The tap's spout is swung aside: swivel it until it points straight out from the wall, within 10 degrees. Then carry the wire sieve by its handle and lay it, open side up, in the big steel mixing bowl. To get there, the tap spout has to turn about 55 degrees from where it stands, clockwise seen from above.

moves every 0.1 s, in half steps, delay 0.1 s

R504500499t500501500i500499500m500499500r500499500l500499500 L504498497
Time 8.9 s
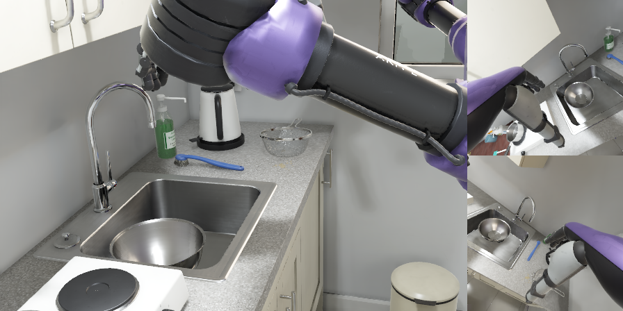C521 R538564634500600500405500531168t526481716i537682718m507683719r478684713l451681680e654547693 L481561523500600500595500470168t526519716i537318718m507317719r478316713l451319680e497513394

R496500499498500502500t500509501i500491501m500491500r500491500l500494504 L504498499
R484504500494502503500t500512501i500486501m500488500r500488500l500492504
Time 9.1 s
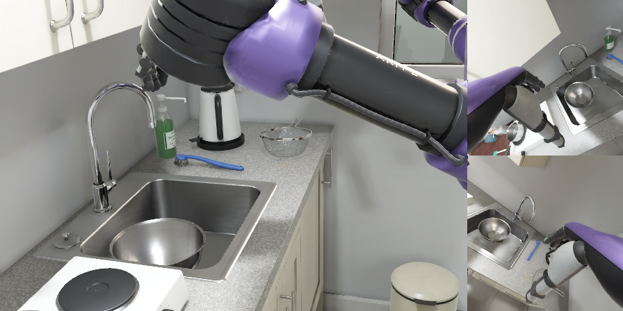C521 R538564634500600500405500531168t526485717i537678719m507680719r478681713l451678681e655548693 L481561523500600500595500470168t526519716i537318718m507317719r478316713l451319680e497513394

R464512503489506506500t500515501i500487500m500488500r500488500
R442522505481508511500t500513500i500489500m500488500r500488500
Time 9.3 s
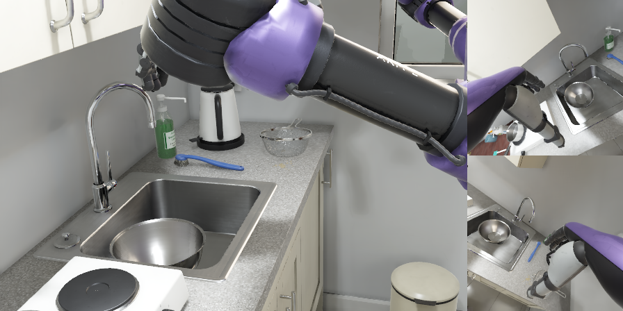C521 R534565634498600496405499533148t526495718i537667720m507671719r478672713l451673684e654549693 L481561523500600500595500470168t526519716i537318718m507317719r478316713l451319680e497513394

R424530507476510516500t500513500i500488500m500488500r500488500l500499501
R410534509472512518500t500512500i500488500m500488500r500488500l500498501
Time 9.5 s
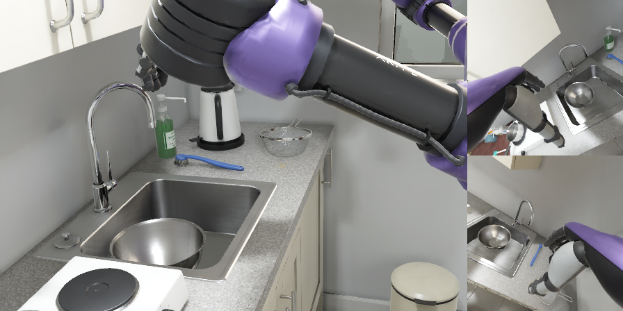C521 R525568634494599488407499536132t526503718i537660719m507663719r478663713l451673684e653552694 L481562523500600500595500470168t526519716i537318718m507317719r478316713l451319680e497513394

R402536511471516521500t500513500i500488500m500488500r500488500l500496502e482530503
R402538511469516523500t500505500i500495500m500489500r500489500l501494503
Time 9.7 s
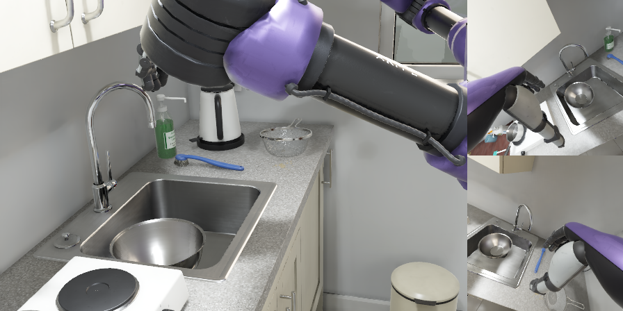C521 R514572635489597478408499540116t526511718i537652719m507655719r478656713l451670685e652554694 L481561523500600500595500470168t526519716i537318718m507317719r478316713l451319680e497513394

R402538509469516525500t500503500i500495500m500495500r500495500
R402540511472518526500t500499500i500499500m500501500r500497500l501492503
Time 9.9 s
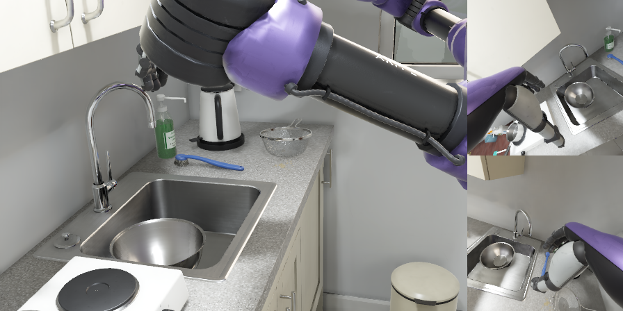C521 R503576635482593467410498544110t526513718i537650719m507650719r478650713l452665688e651558694 L481562523500600500595500470168t526519716i537318718m507317719r478316713l451319680e497513394

R402540509472518526500t500508500i500496500m500499500l500487503
R402542507469518525500t500502500i500499500m500497500l499497501e469538498
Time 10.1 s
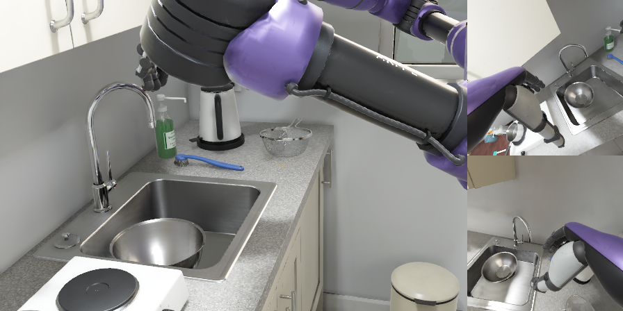C521 R491580636474587459413497549108t527515718i537648719m507651719r478649713l453658691e649561695 L481561523500600500595500470168t526519716i537318718m507317719r478316713l451319680e497513394

R402542509469520525500t500506500i500496500m500497500l499495501e464534499
R402542509471520525500t500498500i500501500l500497500
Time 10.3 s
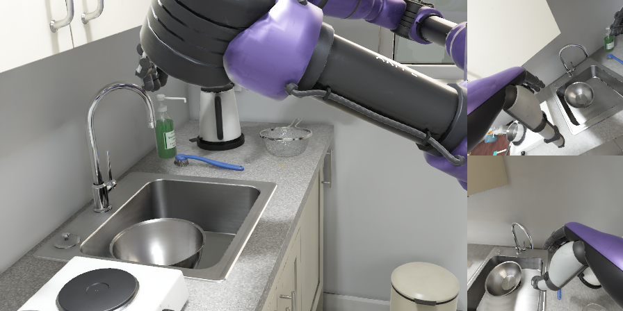C521 R479585636466580450416498554103t527518718i537647719m507648719r478649713l452657690e647564694 L481562523500600500595500470168t526519716i537318718m507317719r478316713l451319680e497513394

R402540509471520525500
R404542506471520523500
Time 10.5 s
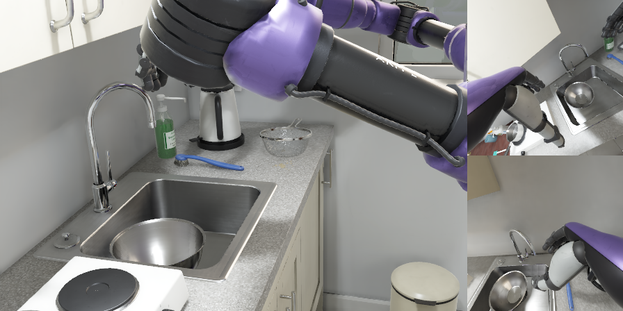C521 R468589636458572444419498558104t526517718i537647719m507648719r478649713l452652691e643568694 L481561523500600500595500470168t526519716i537318718m507317719r478316713l451319680e497513394

R407544500473520522500
R414546491477518520500
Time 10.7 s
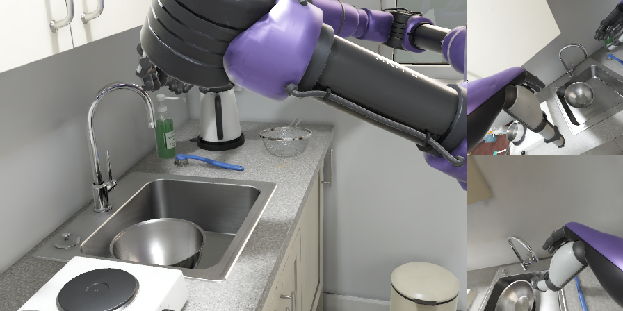C521 R457593636451563439422500562105t526516718i537648719m507648719r478649713l452652691e638573693 L481561523500600500595500470168t526519716i537318718m507317719r478316713l451319680e497513394

R424546479484516515500e424544479
R434544463489512510500e420540476
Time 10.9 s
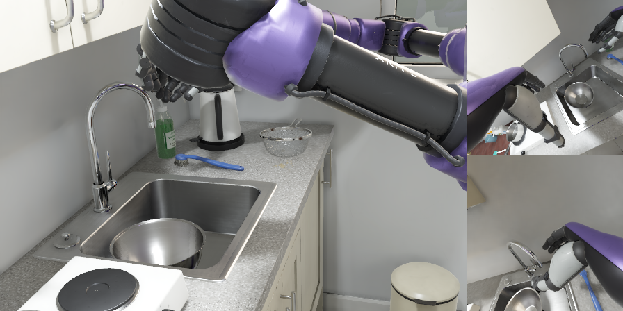C521 R448598634447556437424501565105t526516718i537648719m507648719r478649713l452652691e632577692 L481562523500600500595500470168t526519716i537318718m507317719r478316713l451319680e497513394

R447540453495510507500e421538473
R457540454
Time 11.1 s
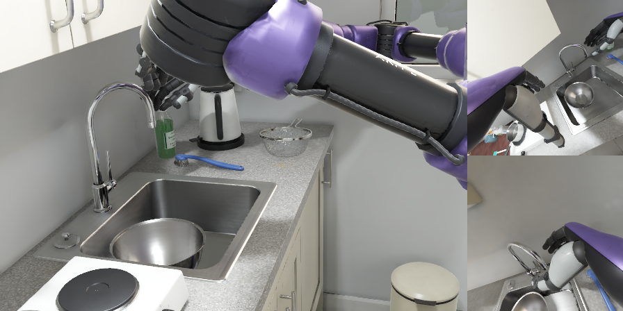C521 R441603630445554436425501566105t526516718i537648719m507648719r478649713l452652691e626580690 L481562523500600500595500470168t526519716i537318718m507317719r478316713l451319680e497513394

R468526464
R482516474
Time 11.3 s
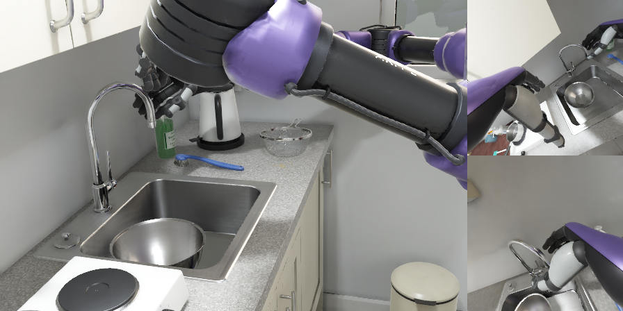C521 R437606626443553437426501567105t526516718i537648719m507648719r478649713l452652691e622582688 L481562523500600500595500470168t526519716i537318718m507317719r478316713l451319680e497513394

R492506485500502502500
hold
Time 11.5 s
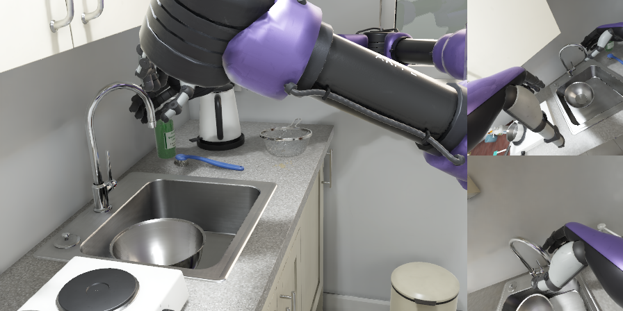C521 R436607624443553438426500568105t526516718i537648719m507648719r478649713l452652691e620584687 L481562523500600500595500470168t526519716i537318718m507317719r478316713l451319680e497513394

hold
hold
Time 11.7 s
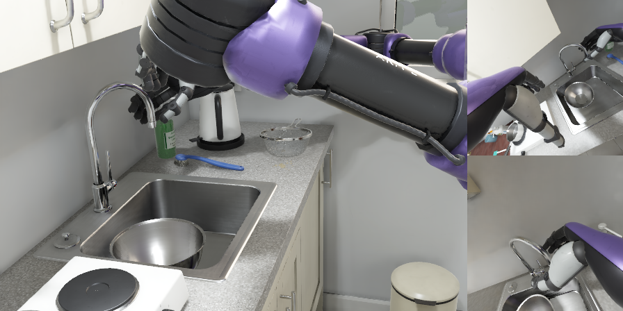C521 R435607624442553438427500568105t526516718i537648719m507648719r478649713l452652691e620584687 L481561523500600500595500470168t526519716i537318718m507317719r478316713l451319680e497513394

hold
R504498497
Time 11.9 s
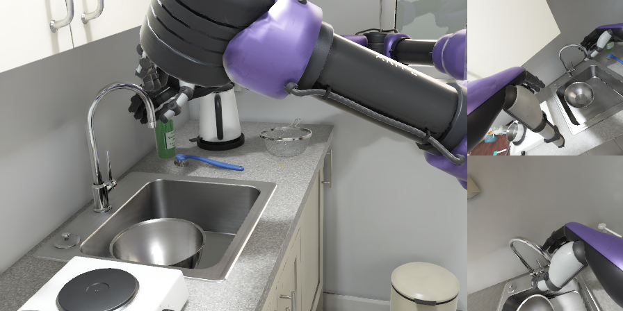C521 R435607624442553438427500568105t526516718i537648719m507648719r478649713l452652691e620584687 L481561523500600500595500470168t526519716i537318718m507317719r478316713l451319680e497513394

R506496497
R506496497
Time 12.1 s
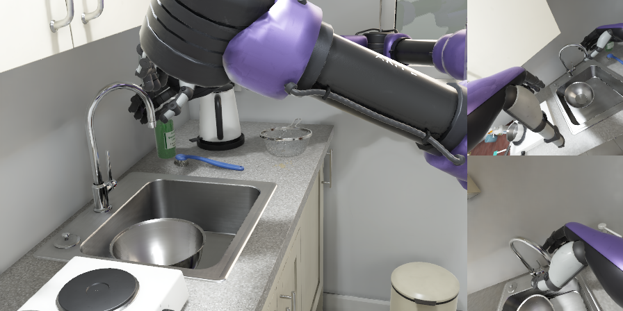C521 R436607624442553438427500568105t526516718i537648719m507648719r478649713l452652691e620584687 L481562523500600500595500470168t526519716i537318718m507317719r478316713l451319680e497513394

hold
hold
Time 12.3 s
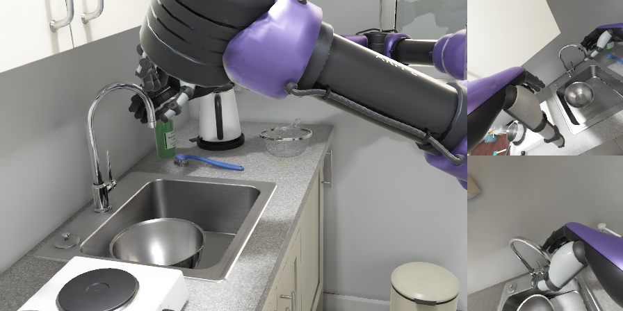C521 R436607624442553438427500568105t526516718i537648719m507648719r478649713l452652691e620584687 L481561523500600500595500470168t526519716i537318718m507317719r478316713l451319680e497513394

Rt500501500i500499500m500499500r500499500l500498500
R507498491t500509500i500491500m500491500r500491500l500490500
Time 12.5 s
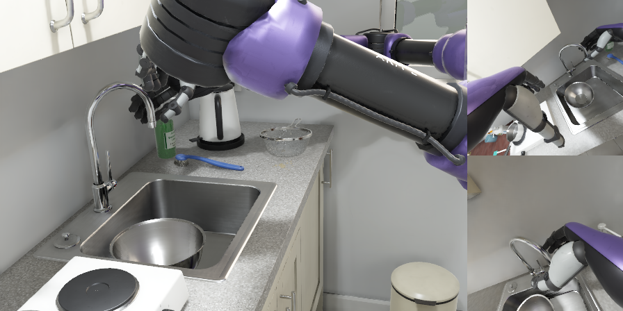C521 R436607624442553438427500568105t526516718i537648719m507648719r478649713l452651691e620584687 L481562523500600500595500470168t526519716i537318718m507317719r478316713l451319680e497513394

R514498484500502500500t500512500i500488500m500488500r500488500l500487500
R524500470500504500500t500511500i500488500m500488500r500488500l500488500
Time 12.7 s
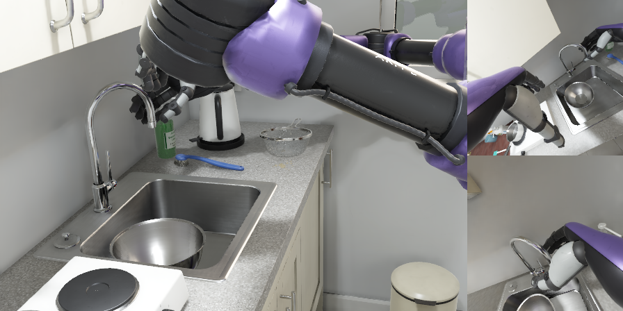C521 R437607622442553438427500568089t527524718i537640719m507640719r478641713l452642691e621584688 L481562523500600500595500470168t526519716i537318718m507317719r478316713l451319680e497513394

R532500457500506500500t500510500i500495500m500495500r500495500l500495500
R538500442500508500500t500502500i500495500m500495500r500495500l500496500e480516491
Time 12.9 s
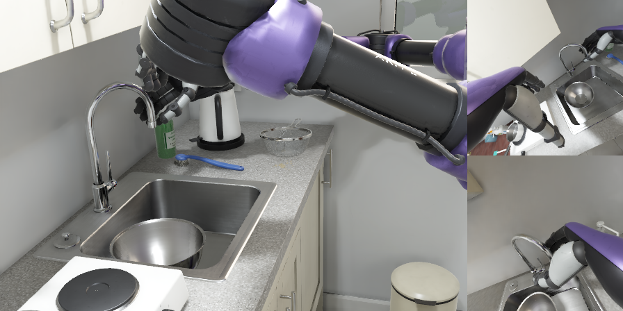C521 R440607619440553440429500571079t527530718i537634719m507636720r478635713l452637691e621586688 L481561523500600500595500470168t526519716i537318718m507317719r478316713l451319680e497513394

R538500432500508500500t500502500i500496500m500500499r500496500
R535500424500510498500i500499500m500499500r500495500l500497500
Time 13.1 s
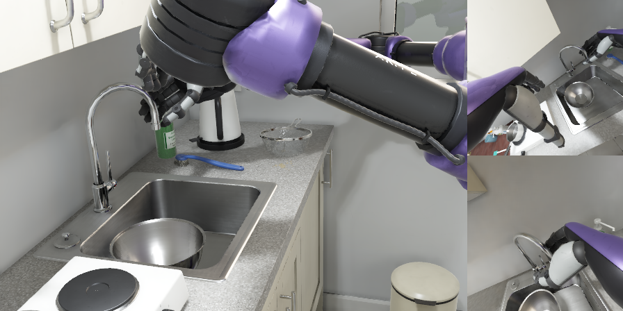C521 R444607612437553443433499574076t527531718i537632719m507635720r478633713l452635691e621587687 L481562523500600500595500470168t526519716i537318718m507317719r478316713l451319680e497513394

R526502419500510498500t500510498i500496499m500497499
R516500417500510498500t501520497i500492499m500493499r500498500e430520468
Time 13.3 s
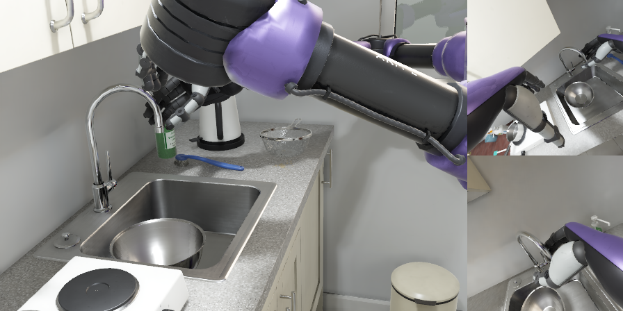C521 R447607605434552447437499578073t527534717i537631719m507636720r478630713l452634691e617590685 L481561523500600500595500470168t526519716i537318718m507317719r478316713l451319680e497513394

R508502416500510498500t501522496i500489498m500492498e419518460
R501500415500512498500t501510498i500494499m500496499e412518452
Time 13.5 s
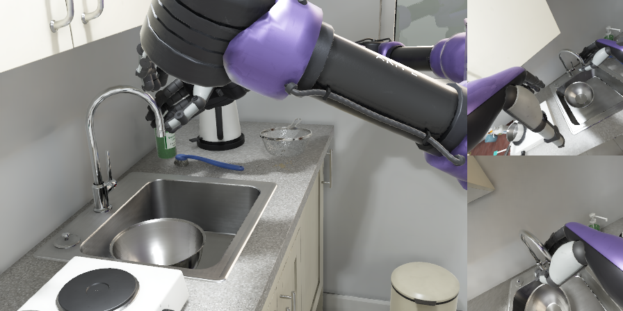C521 R447607597431553451442499581052t527549715i537625718m507631718r478630713l452634691e610591682 L481562523500600500595500470168t526519716i537318718m507317719r478316713l451319680e497513394

R495500416500512498500t499484503i500506501m500500501r500501500l500501500e407520445
R492500422500510498500i500508502e413514446
